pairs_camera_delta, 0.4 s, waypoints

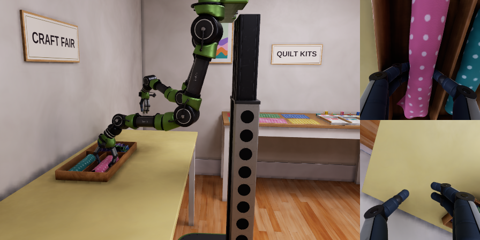R -264 -70 2164, -9 98 18, 51 20 -83, 44, tips 0 -31 145, 12 30 147, -12 29 147. L -381 220 1519, -9 98 18, -99 -10 5, 40, tips 0 32 145, 12 -25 147, -12 -26 147. Base. Camera 1326, 1 -98 -18

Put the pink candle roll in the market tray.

R: position x=+0 y=+0 z=+0 grip=+1 thumb thumb_x=+0 thumb_y=-1 thumb_z=+1 index index_x=+0 index_y=+0 index_z=+0 middle middle_x=+0 middle_y=+0 middle_z=+0 | L: position x=+1 y=+2 z=+0 rotation rx=-0.1 ry=+0.9 rz=-4.9 grip=-15 thumb thumb_x=+0 thumb_y=-11 thumb_z=-2 index index_x=+0 index_y=+10 index_z=-3 middle middle_x=+0 middle_y=+9 middle_z=-2 | base forward=+0 left=+0 turn_left=+0.0
